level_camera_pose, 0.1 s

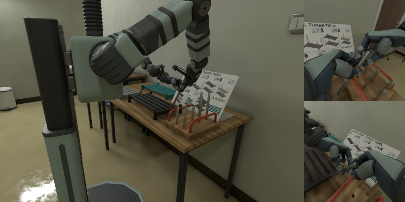R 177 232 905, -33 83 45, 59 -19 78, 2, tips 12 27 104, 20 46 106, 5 38 103, -8 34 50. L 168 252 916, 34 57 -75, -91 0 -41, 6, tips 12 -27 104, 20 -45 105, 5 -45 105, -9 -37 47. Base. Camera 1147, 0 33 94, 100 -1 0
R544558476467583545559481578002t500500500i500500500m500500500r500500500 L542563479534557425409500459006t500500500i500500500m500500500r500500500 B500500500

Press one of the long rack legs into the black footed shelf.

R544558476467583545559481578000t503508498i498492497m499499499r500500499 L542563479534557425409500459007t500501500i500499500m500499500
